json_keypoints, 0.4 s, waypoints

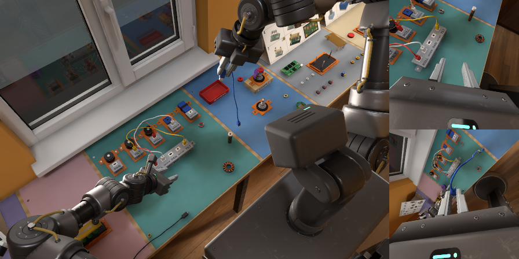R 445 -169 551, 29 18 -94, -61 -72 -33, 13. L 488 48 138, 15 -69 -71, -98 -22 1, 40. Base. Camera 32 243 1130, 46 -33 -83, -64 -77 -5
{"right": {"points": [410.7, -191.5, 664.1, 455.0, -157.6, 556.7, 435.0, -181.2, 545.9]}, "left": {"points": [469.9, 130.8, 223.4, 458.8, 41.4, 138.7, 517.1, 54.5, 138.2]}, "base": [0.0, 0.0, 0.000]}

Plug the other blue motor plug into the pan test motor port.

{"right": {"points": [406.6, -138.5, 639.7, 447.1, -108.5, 530.3, 434.9, -123.0, 523.7]}, "left": {"points": [472.9, 60.0, 213.0, 447.2, -26.4, 128.3, 506.9, -23.0, 127.8]}, "base": [0.1, 0.0, 0.000]}
